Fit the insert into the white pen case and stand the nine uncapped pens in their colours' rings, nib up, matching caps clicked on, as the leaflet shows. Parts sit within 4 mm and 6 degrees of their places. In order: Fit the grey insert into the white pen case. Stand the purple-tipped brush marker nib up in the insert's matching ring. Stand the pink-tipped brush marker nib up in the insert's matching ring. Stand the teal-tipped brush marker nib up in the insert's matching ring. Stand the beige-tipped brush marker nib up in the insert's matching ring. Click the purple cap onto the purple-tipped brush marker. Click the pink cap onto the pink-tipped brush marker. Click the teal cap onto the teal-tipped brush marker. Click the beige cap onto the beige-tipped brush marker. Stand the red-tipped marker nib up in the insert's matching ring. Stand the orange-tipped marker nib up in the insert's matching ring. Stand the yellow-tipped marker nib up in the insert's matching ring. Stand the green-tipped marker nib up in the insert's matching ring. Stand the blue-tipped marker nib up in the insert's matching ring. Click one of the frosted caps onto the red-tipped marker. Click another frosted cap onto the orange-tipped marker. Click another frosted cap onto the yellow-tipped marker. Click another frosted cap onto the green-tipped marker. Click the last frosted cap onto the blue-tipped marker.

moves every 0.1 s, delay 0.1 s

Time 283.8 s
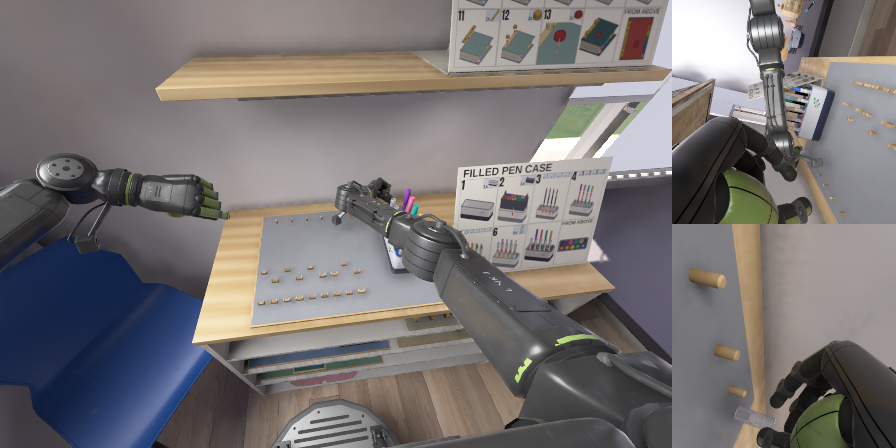C545 R549630407586551505494500600009t519527625i521561625m505541610r491534564l480535559e544579316 L436587346535578552407526524005t522469624i521436625m505463569r491466564l480464559e376562259

R512506499
hold
hold
hold
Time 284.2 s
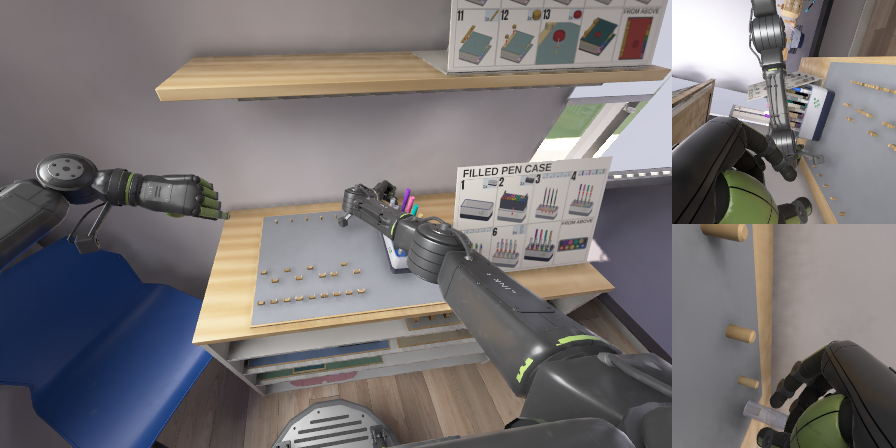C545 R553632407586551505494500600009t519527625i521561625m505540610r491534564l480535559e546580316 L436587346535578552407526524005t522469624i521436625m505463569r491466564l480464559e376562260

Rt500507500i500496500m500501502
Ri500492497m499503503
Ri500492497m499503504
R501501498t499506499i500492497m499504504
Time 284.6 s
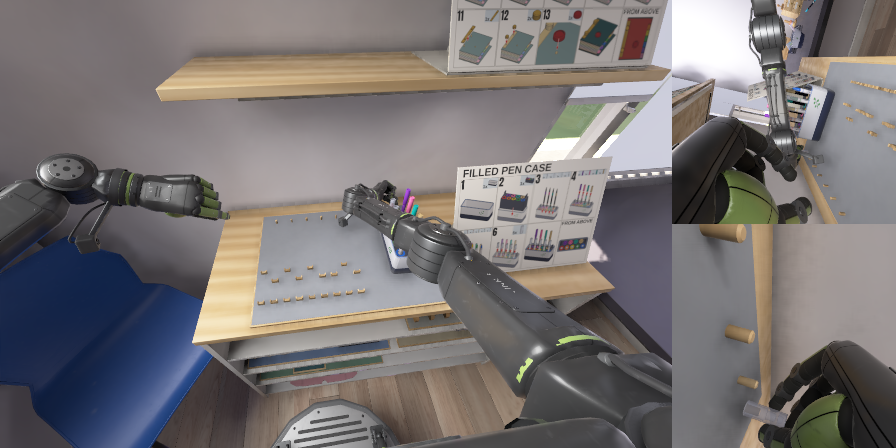C545 R553632407586551505494500600002t519531625i521555623m506541610r491534564l480535559e546580316 L436587346535578552407526524005t522469624i521436625m505463569r491466564l480464559e376562260

Rt499508498i499492496
Rt499509498m499503504
Rm500503503
Rt501509497m500502503
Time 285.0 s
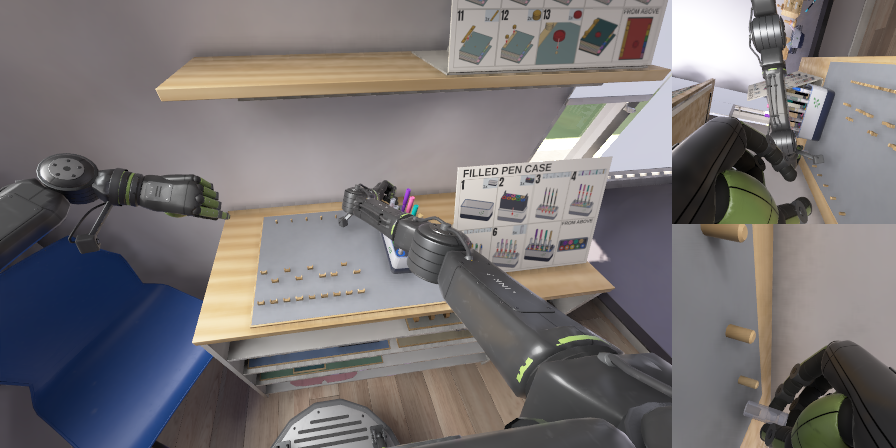C545 R553632407586551505494500600000t518532625i521552622m505542612r491534564l480535559e546580316 L436587346535578552407526524005t522469624i521436625m505463569r491466564l480464559e376562260

hold
hold
hold
Rt502495500i500504500
Rt503491500
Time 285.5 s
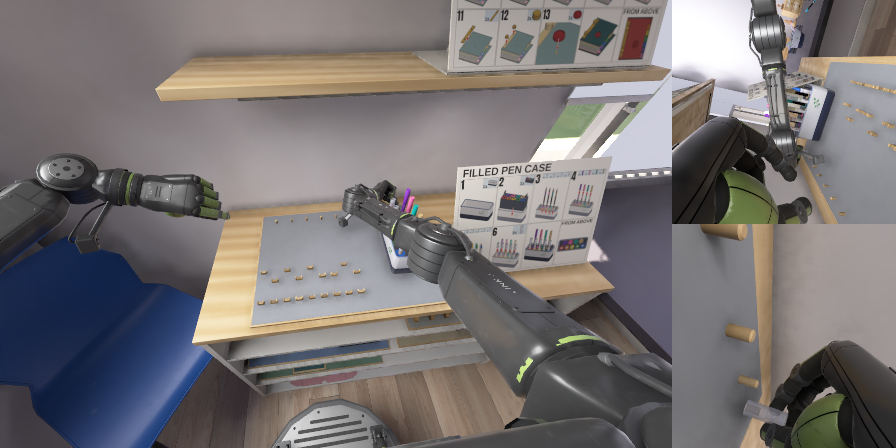C545 R553632407586551505494500600000t518532625i521552622m505542612r491534564l480535559e546580316 L436587346535578552407526524005t522469624i521436625m505463569r491466564l480464559e376562260

Rt503490500i499504500
Rt501495500i500505501m500503503
Rt499502500m500503503
Rt498505500
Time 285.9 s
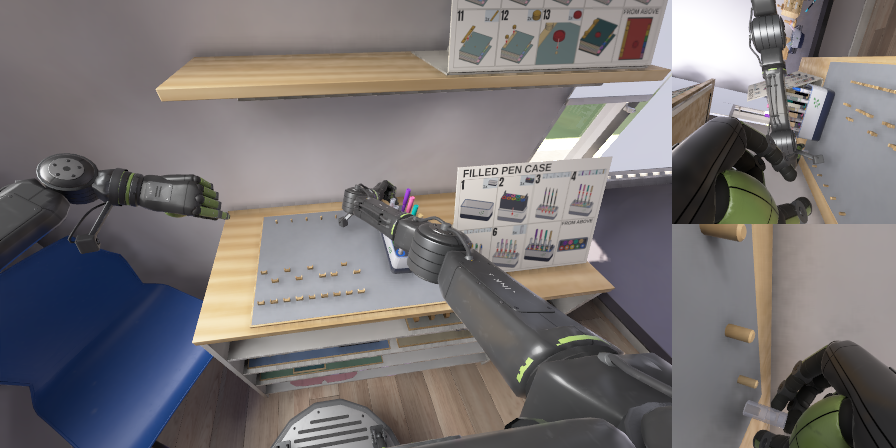C545 R553632407586551505494500600012t521523625i520557622m505542613r491534564l480535559e546580316 L436587346535578552407526524005t522469624i521436625m505463569r491466564l480464559e376562260

Rm500504504
hold
Rt500501500
hold
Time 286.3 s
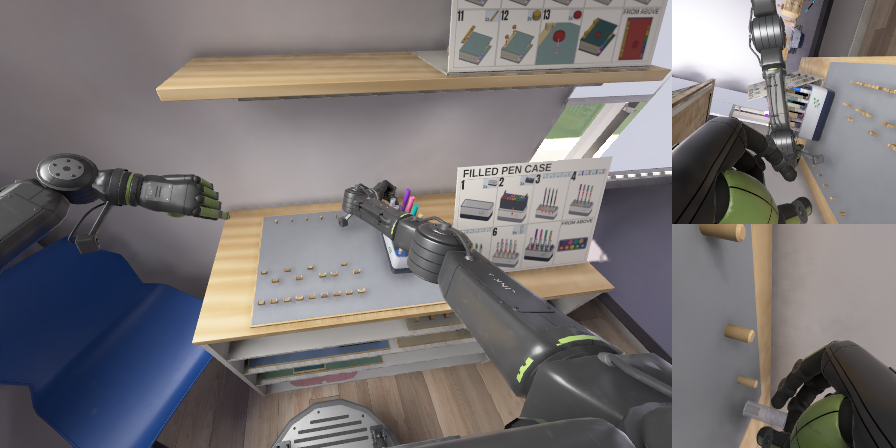C545 R553632407586551505494500600008t519528625i521560623m505542614r491534564l480535559e546580316 L436587346535578552407526524005t522469624i521436625m505463569r491466564l480464559e376562260

hold
R498500498
R496500498
R496500498
R498500498
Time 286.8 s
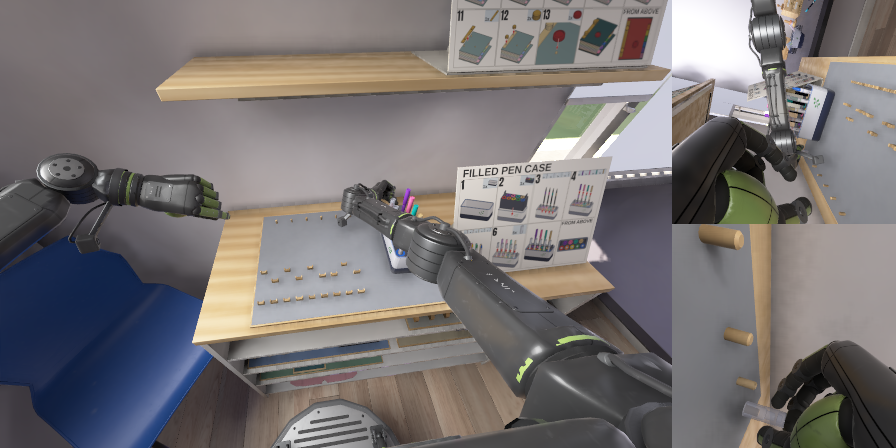C545 R552632407586551505494500600009t519528625i521560623m505543614r491534564l480535559e546580316 L436587346535578552407526524005t522469624i521436625m505463569r491466564l480464559e376562260

Rm500503502
hold
Rt499505500i501494499m500501501
Ri500492497m500501500
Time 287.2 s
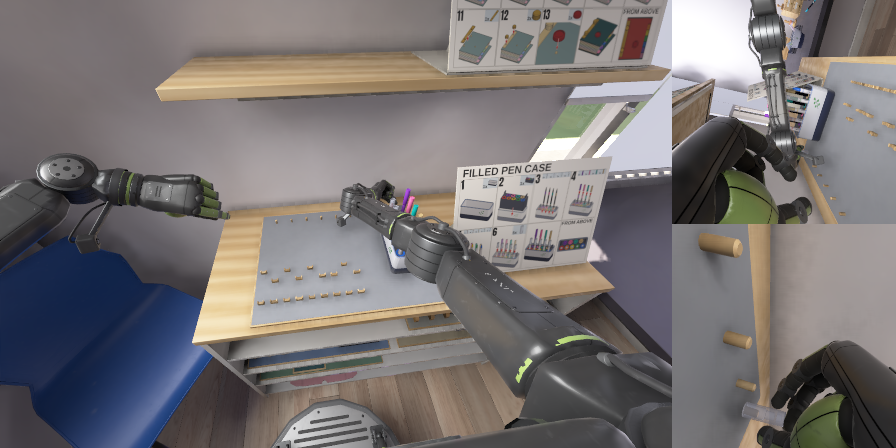C545 R551631407586551505494500600009t519528625i521560623m505544615r491534564l480535559e545580316 L436587346535578552407526524005t522469624i521436625m505463569r491466564l480464559e376562260

Ri500492497m500500499
Rt500505500i500492497m500499499
Rt500508499i500492496
Rt500510498i499492496
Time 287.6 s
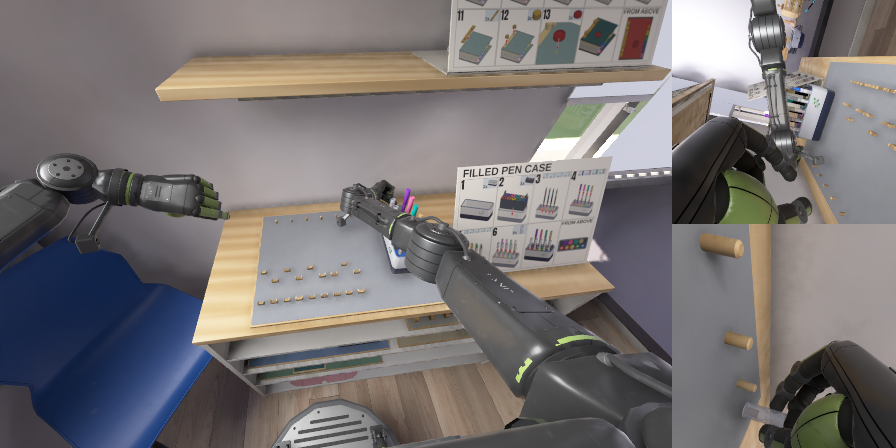C545 R551632407586551505494500600003t518530625i522554621m505543613r491534564l480535559e545580316 L436587346535578552407526524005t522469624i521436625m505463569r491466564l480464559e376562260

Rt500512497m500500501
Rt501513497m500501502
Rt501513496
hold
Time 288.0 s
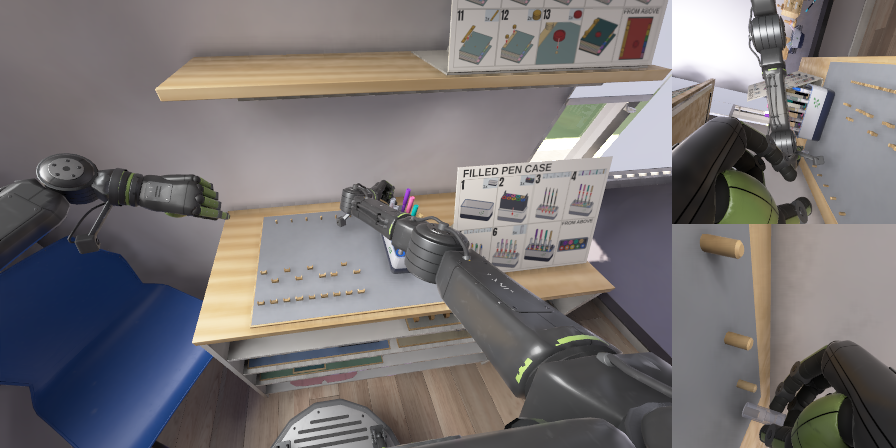C545 R551632407586551505494500600002t518531626i521553620m505542614r491534564l480535559e545580316 L436587346535578552407526524005t522469624i521436625m505463569r491466564l480464559e376562259

hold
Rt503491500i500506502m500501500
Rt505491500i499506502
Rt506490500i499506502
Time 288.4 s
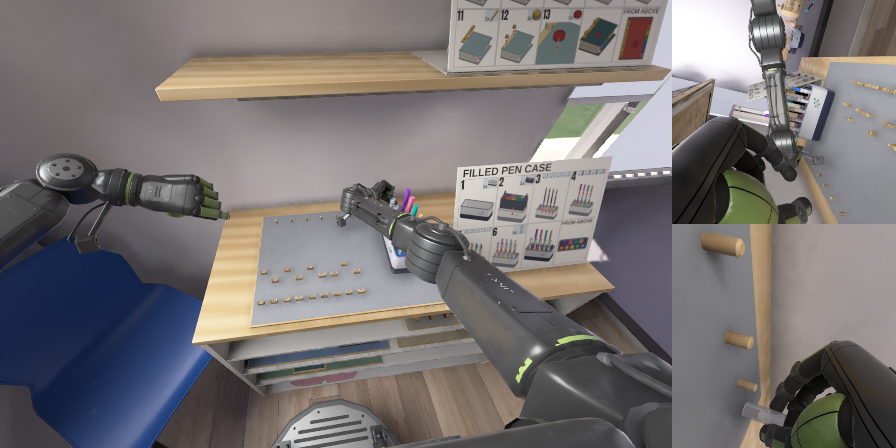C545 R551632407586551505494500600003t518530625i521554621m505542614r491534564l480535559e545580316 L436587346535578552407526524005t522469624i521436625m505463569r491466564l480464559e376562260

Rt501493500i500505501m500502501
Rt497499500i501505501
Rt496502500i501503500m500502502
Rm500501502
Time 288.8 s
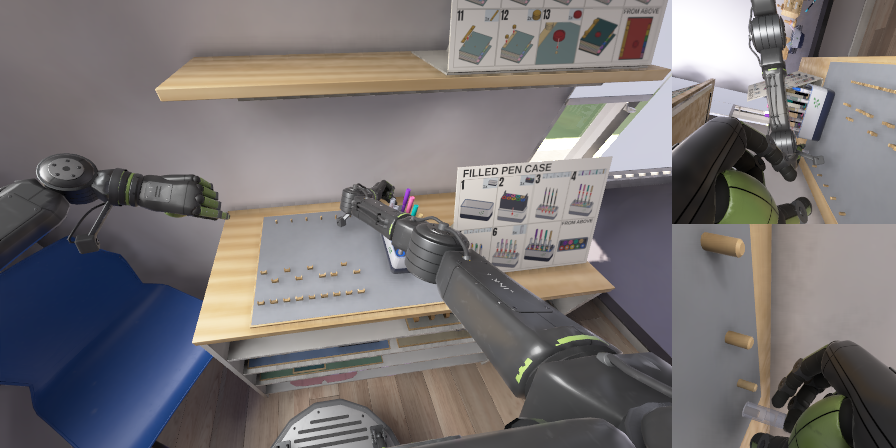C545 R551632407586551505494500600017t522520625i521562623m505543613r491534564l480535559e545580316 L436587346535578552407526524005t522469624i521436625m505463569r491466564l480464559e376562260

Rt499502500
Rm500500502
hold
Rm500501501
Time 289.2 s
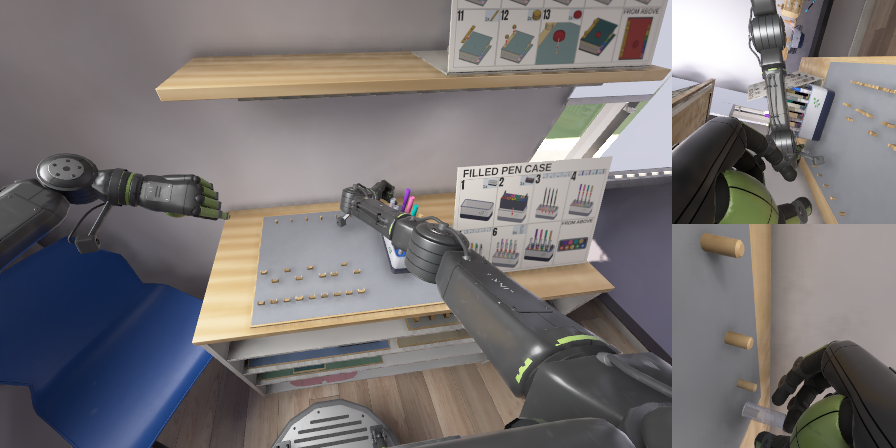C545 R551632407586551505494500600015t519523625i521563623m505543614r491534564l480535559e545580316 L436587346535578552407526524005t522469624i521436625m505463569r491466564l480464559e376562260

Rm500502500
Rm500502499
R499500498m500503500
R498499498m500503500
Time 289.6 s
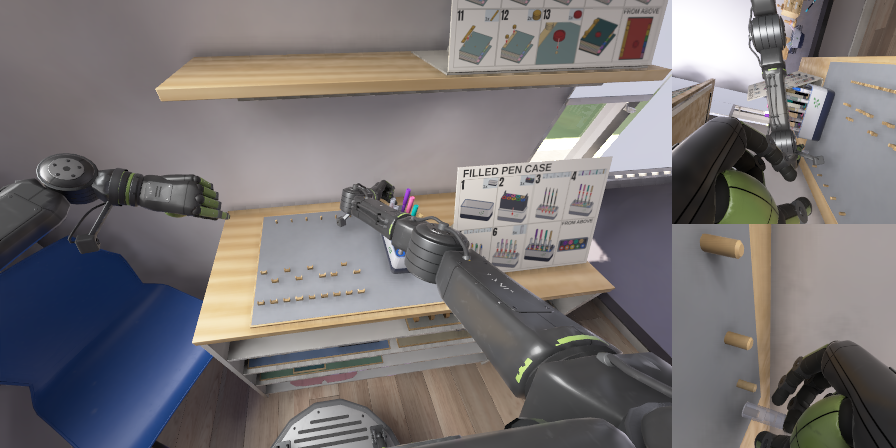C545 R551632407586551505494500600015t519523625i521563623m505543614r491534564l480535559e545580316 L436587346535578552407526524005t522469624i521436625m505463569r491466564l480464559e376562260

Rm500502501
Rm500501501
hold
hold
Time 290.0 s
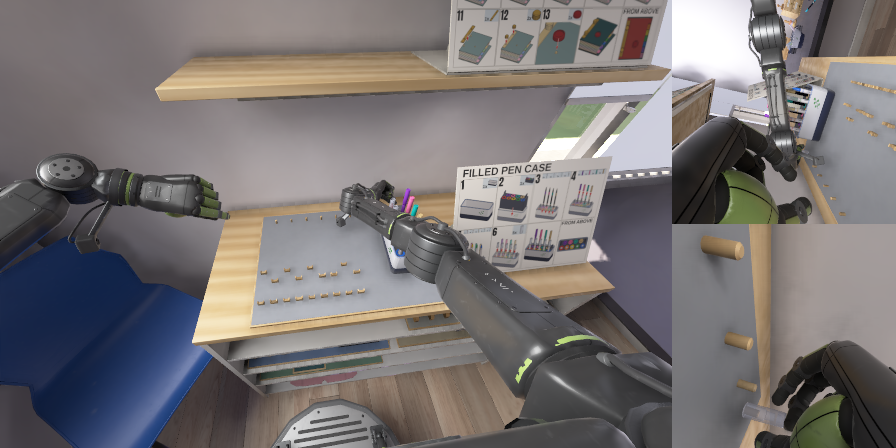C545 R551631407586551505494500600015t519523625i521563623m505544614r491534564l480535559e545580316 L436587346535578552407526524005t522469624i521436625m505463569r491466564l480464559e376562260

Rt499510499i500492497m500499501
Rm500498501
Ri500492497m500497500
Rt500506500i500492497
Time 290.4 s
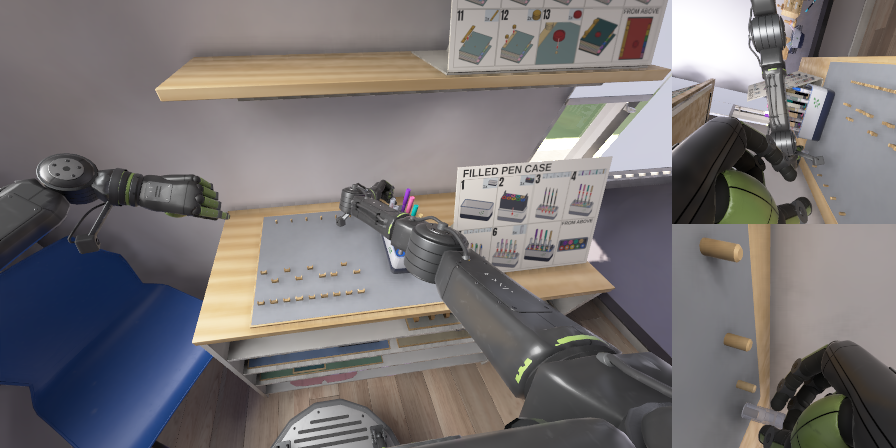C545 R551631407586551505494500600005t518530625i521556620m505543615r491534564l480535559e545580316 L436587346535578552407526524005t522469624i521436625m505463569r491466564l480464559e376562260

R499500498t500509499i499493496
Rt500512498i499493496m500499498
Rt501515496i499493496
Rt501516496m500501499
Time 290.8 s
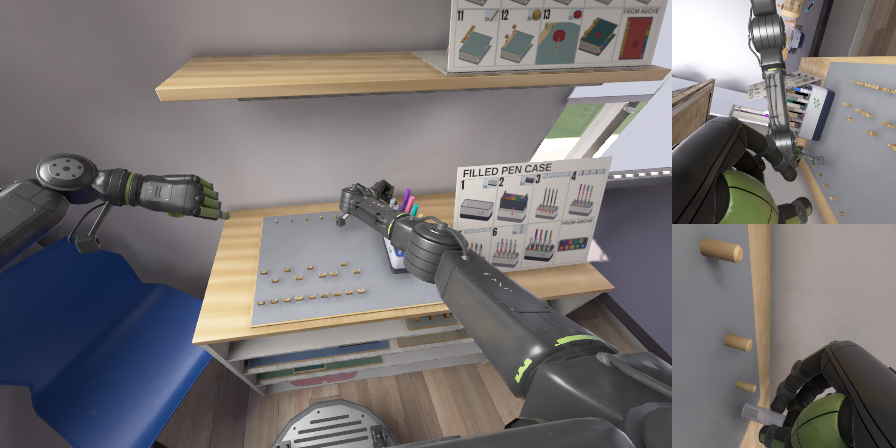C545 R551631407586551505494500600002t518531626i521553619m505542614r491534564l480535559e545580316 L436587346535578552407526524005t522469624i521436625m505463569r491466564l480464559e376562260

Rt502517495m500501499
hold
hold
R499486499
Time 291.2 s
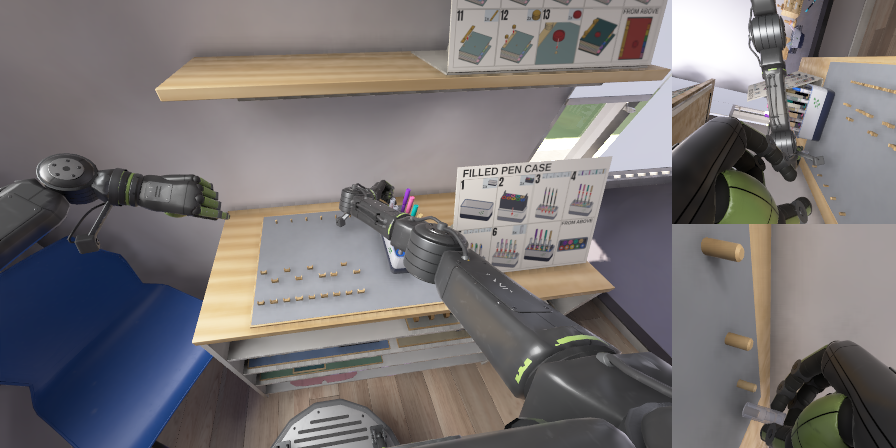C545 R551631407586551505494500600002t517532625i521554619m505544614r491534564l480535559e545580316 L436587346535578552407526524005t522469624i521436625m505463569r491466564l480464559e376562260

R497473497
R490468489500498500500t501501499m500499501
R482471478500496500500t502501499m500497500e529494503
R476472469500494500500t503501499i500493497m500496500
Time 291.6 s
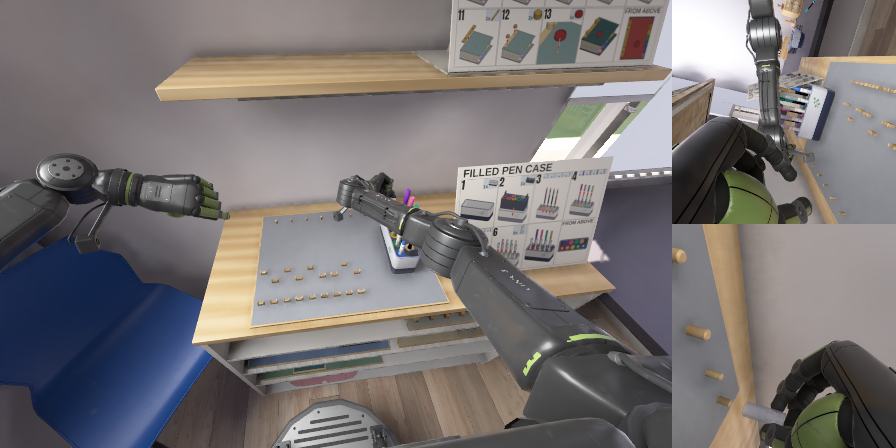C545 R547622404585551507492500600002t518531625i521553619m505543613r491534564l480535559e553578317 L436587346535578552407526524005t522469624i521436625m505463569r491466564l480464559e376562259

R473472463500492500500t503505499m500498501
R473474459500491500500t502510498m500501502
R476474457500490500500t500513498i499496498m500502501
R480474454499489500500
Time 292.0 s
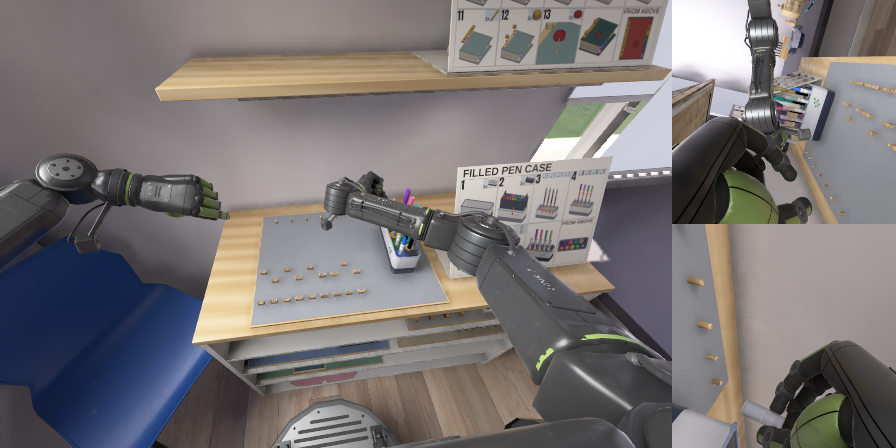C545 R536611389584551519479499598002t520529625i522552618m505541614r491534564l480535559e565577318 L436587346535578552407526524005t522469624i521436625m505463569r491466564l480464559e376562259

R486473452499489500500e520495498
R495475450500488499500e524493497
R504476449500487499500e529493494
R514479449499487500500e536494490
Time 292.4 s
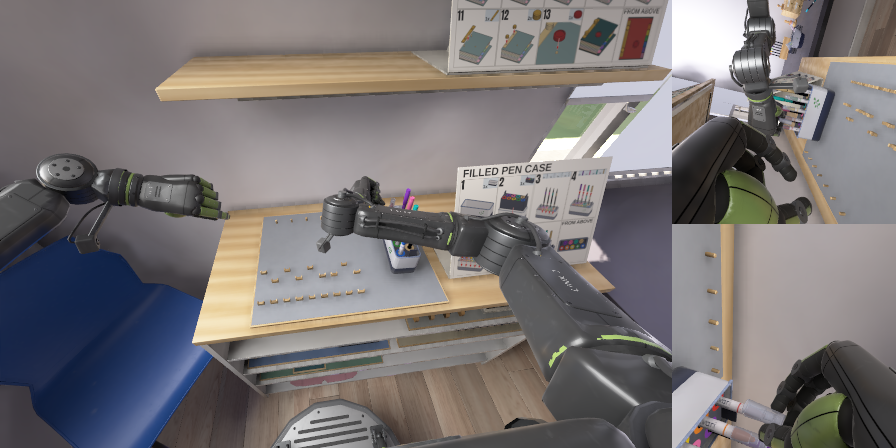C545 R531600369579551534461499592002t519531626i521553619m505542614r491534564l480535559e575576316 L436587346535578552407526524005t522469624i521436625m505463569r491466564l480464559e376562259

R523482452499487500500e539493486
R526490459500489499500
R524498469500492500500
R516502482499496500500
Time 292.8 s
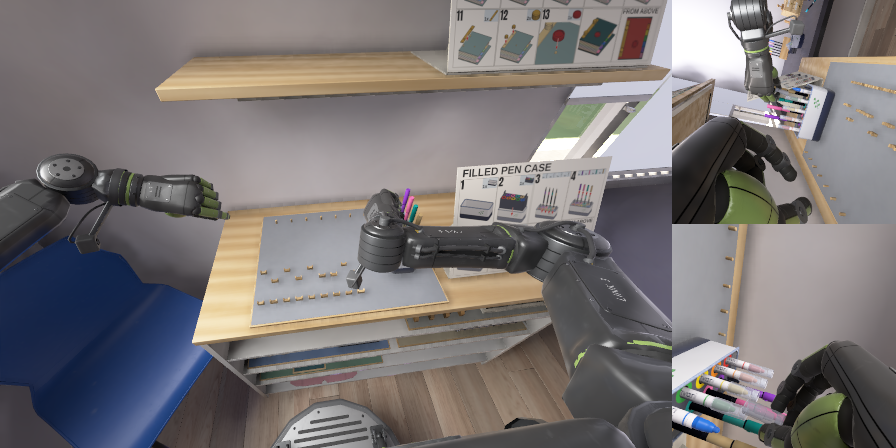C545 R540594351572551548445499584002t519531626i521553619m505542614r491534564l480535559e591573311 L436587346535578552407526524005t522469624i521436625m505463569r491466564l480464559e376562260

R507501493
hold
hold
hold
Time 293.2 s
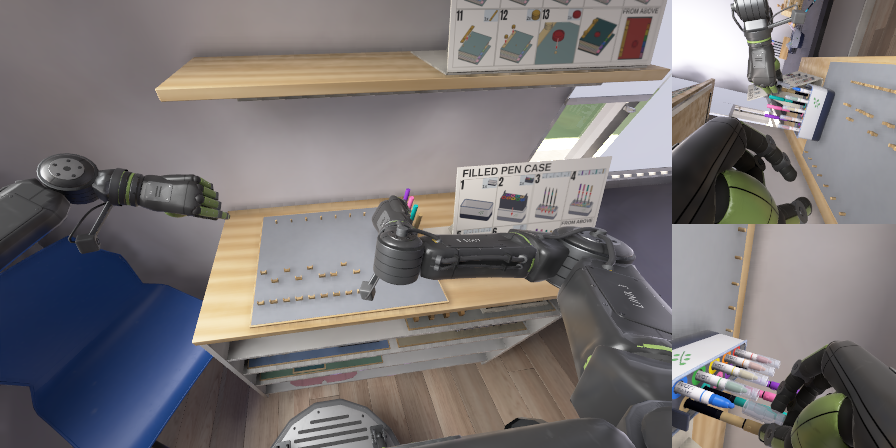C545 R542595348571551549443500582002t519531626i521553619m505542614r491534564l480535559e597573308 L436587346535578552407526524005t522469624i521436625m505463569r491466564l480464559e376562260

R502500500499500499500
R503502502498500498500
R503503503496500498500
R503503503496500498500
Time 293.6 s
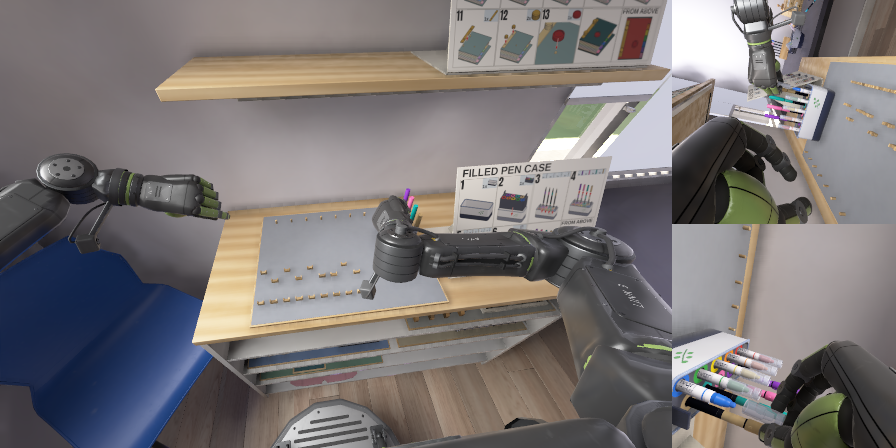C545 R543596349572551547443503582002t519531626i521553619m505542614r491534564l480535559e597573308 L436587346535578552407526524005t522469624i521436625m505463569r491466564l480464559e376562260

R503503503496500498500
R503503502497500498500
R502503501
R501503499
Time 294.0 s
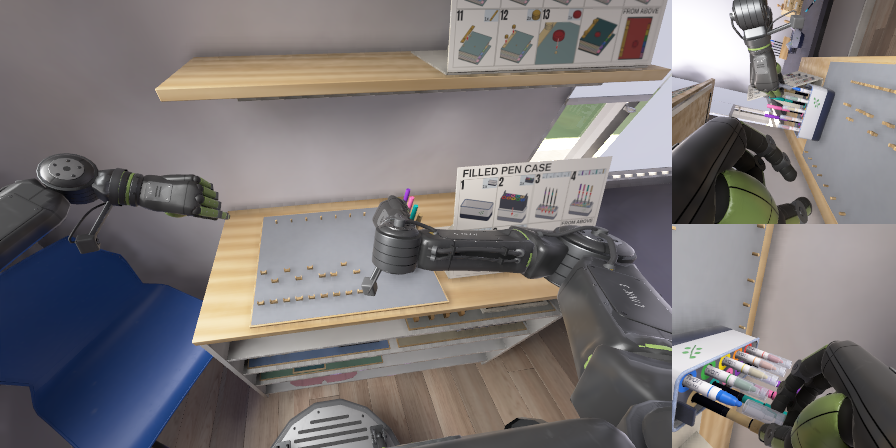C545 R544597350573551545444509582002t519531626i521553619m505542614r491534564l480535559e597573308 L436587346535578552407526524005t522469624i521436625m505463569r491466564l480464559e376562260

R501504499
R501505499
R501505499
R501503499
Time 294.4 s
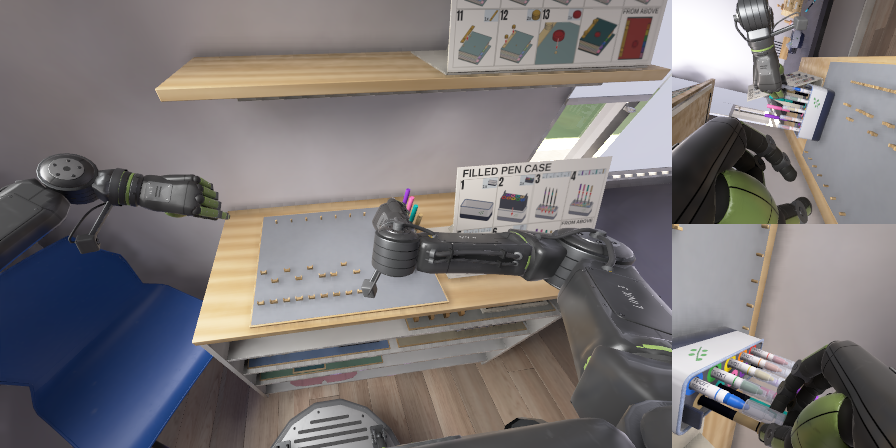C545 R544600350573551545444509582002t519531626i521553619m505542614r491534564l480535559e597574308 L436587346535578552407526524005t522469624i521436625m505463569r491466564l480464559e376562260

R501501499
hold
hold
R501509499
R501518499
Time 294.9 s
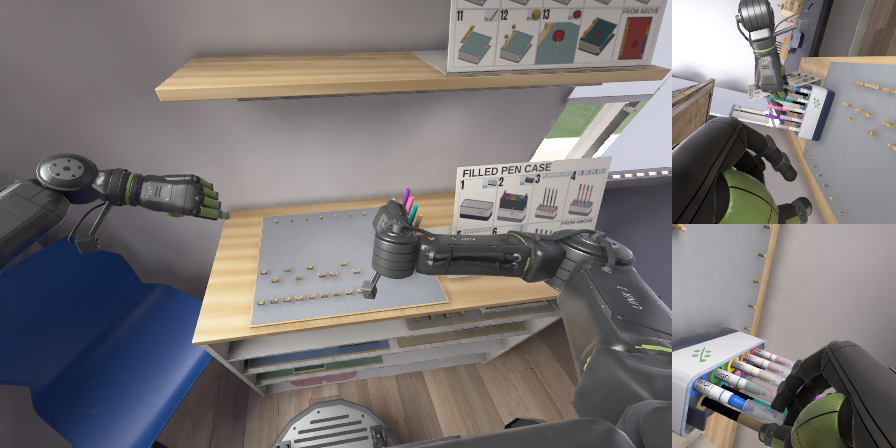C545 R544600350573551545444509582002t519531626i521553619m505542614r491534564l480535559e597574307 L436587346535578552407526524005t522469624i521436625m505463569r491466564l480464559e376562260

R501517499
R502512499
R502515499t501504498
R503519500t501505497i500494497
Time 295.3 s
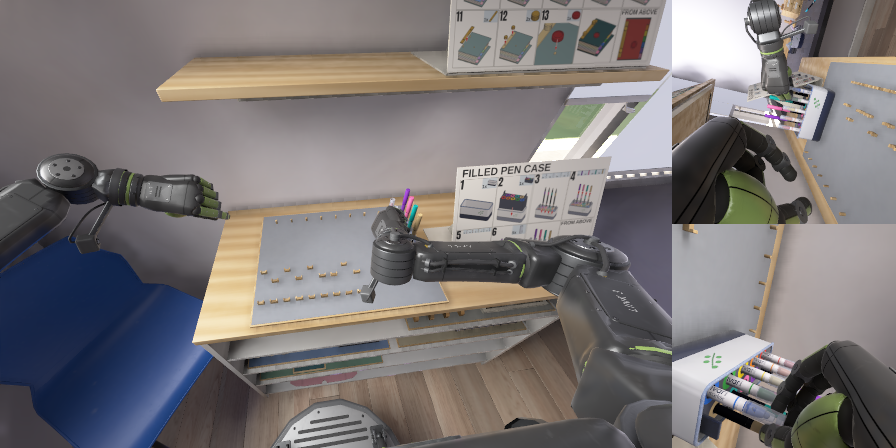C545 R544605351573551545444508582001t518531626i521552618m505541613r491534564l480535559e598577307 L436587346535578552407526524005t522469624i521436625m505463569r491466564l480464559e376562260

R504520499t502508497e502503497
R505521498t502513496i500496498
R505521498t502515497i499496498
R505518498t503514497i499496498m500503504
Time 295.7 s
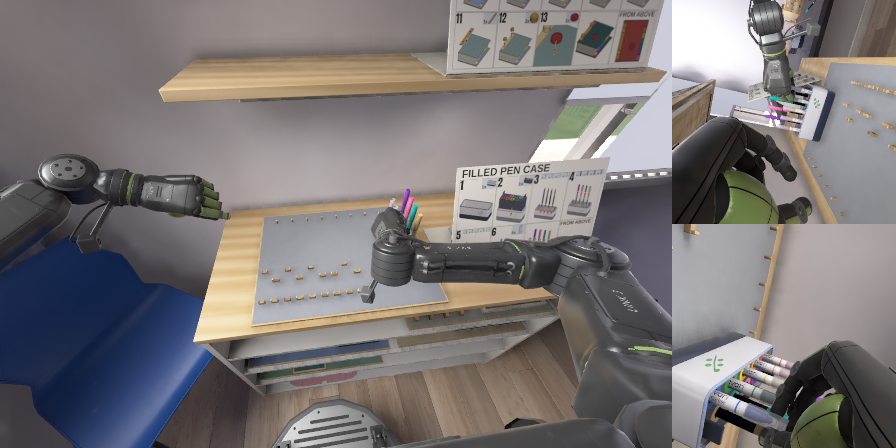C545 R544606352573550546444507582000t518528625i521548616m505536607r491534564l480535559e598577307 L436587347535578552407526525005t522469624i521436625m505463569r491466564l480464559e377562261

R504513498
R504507499
R503503499
R503500499
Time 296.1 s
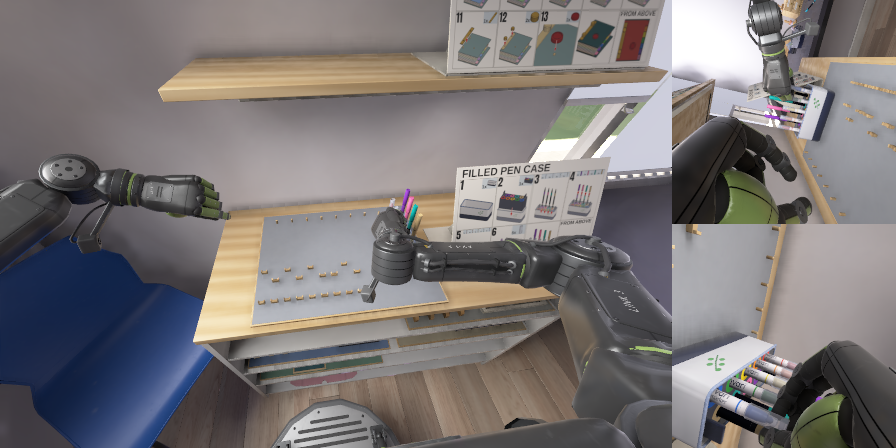C545 R544606352573551545443508582000t518529625i520548616m505536607r491534564l480535559e598576307 L436587347535578552407526524005t522469624i521436625m505463569r491466564l480464559e377562261

R502500498t504513497i500495497
R501500498i500494496m500501502
Rt503510497
Rt502510497i501493496
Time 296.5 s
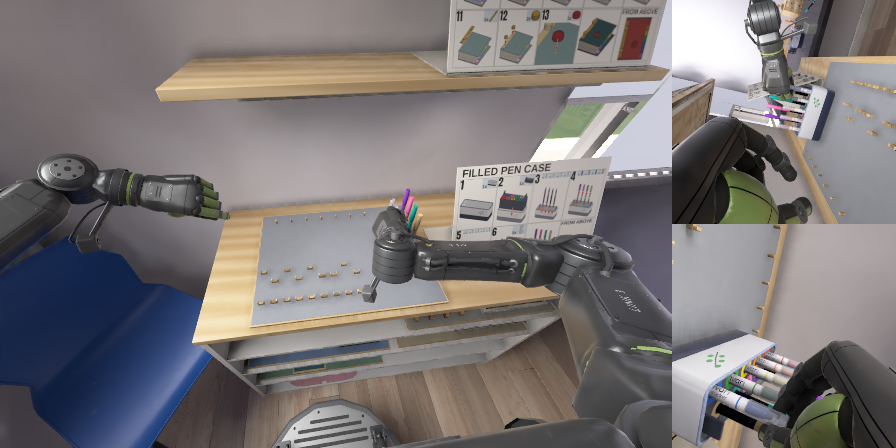C545 R545605351573551545444509582000t520531625i519549616m505537609r491534564l480535559e598576306 L436587346535578552407526524005t522469624i521436625m505463569r491466564l480464559e376562260

Rt501495500i499507503m500501500
Rt500491500m501500500
Rt499488500i499508503m500500501
Rt499495500i498508503m500500501
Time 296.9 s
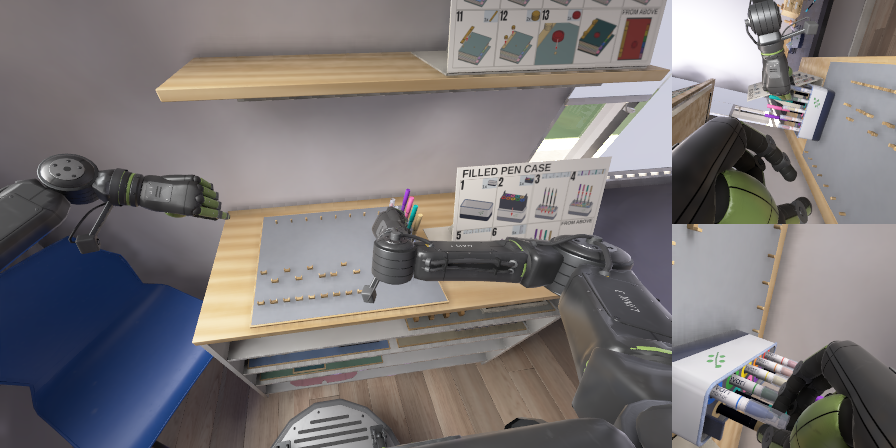C545 R545606351573551545444509582003t520527624i519554618m505537608r491534564l480535559e598576306 L436587346535578552407526524005t522469624i521436625m505463569r491466564l480464559e376562260

Rt499502500i499507502
Rt500506500i499505502
Ri500504502
hold
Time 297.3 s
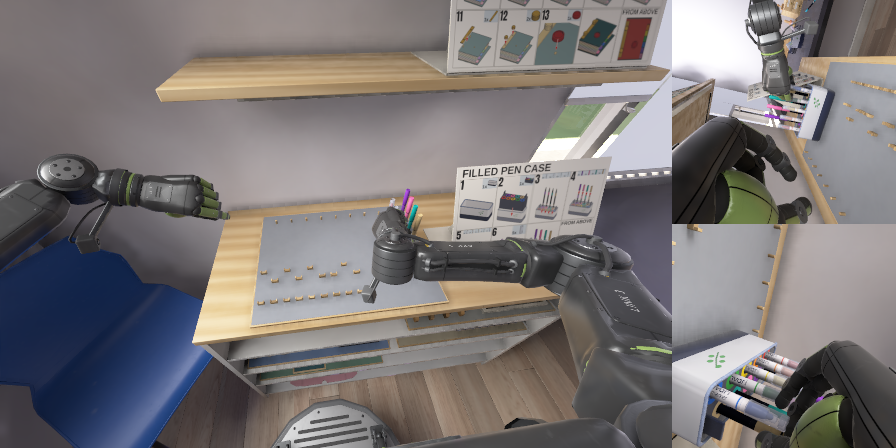C545 R545606351573551545444509582009t519525624i518561621m505536608r491534564l480535559e598576306 L436587346535578552407526524005t522469624i521436625m505463569r491466564l480464559e376562260

Ri500504502
Ri500506502
Ri499507501
Ri499507501
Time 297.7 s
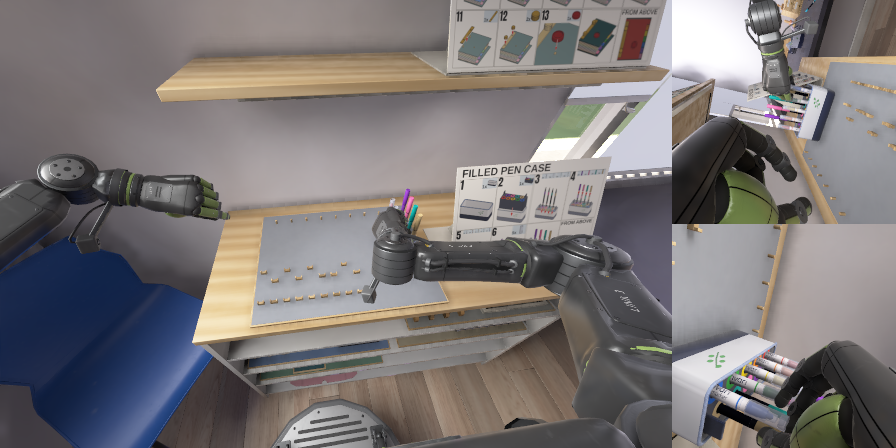C545 R545606351573551545444509582008t520527624i518562622m505536608r491534564l480535559e598576306 L436587346535578552407526524005t522469624i521436625m505463569r491466564l480464559e376562260

hold
hold
hold
Ri499504501
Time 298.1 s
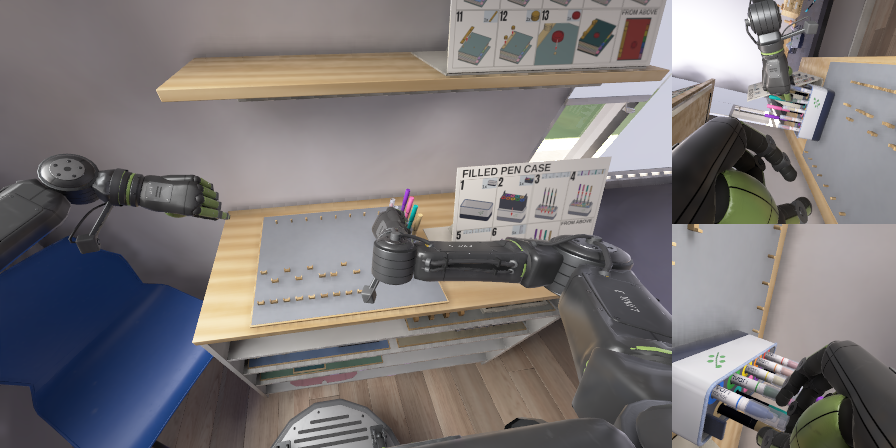C545 R544606351573551545444509582009t520527624i518564622m505537608r491534564l480535559e598576306 L436587346535578552407526524005t522469624i521436625m505463569r491466564l480464559e376562260

Ri499502501
Ri499501501
Ri500500501
R498494497
